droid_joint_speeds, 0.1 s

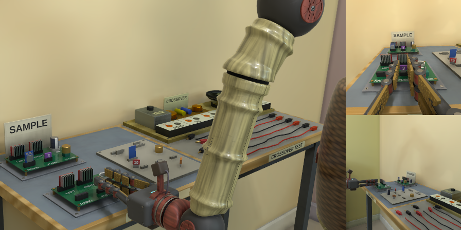R joints -51 57 60 49 -105 84 -14, 607 294 51, 92 -38 -5, -38 -92 1, 17. Torso joints 391. Camera 131 1128 509, 35 -89 -30, -92 -39 6

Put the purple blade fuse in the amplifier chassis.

[0.00, -0.02, 0.01, 0.01, 0.00, 0.01, 0.01, 0.77, 0.000]
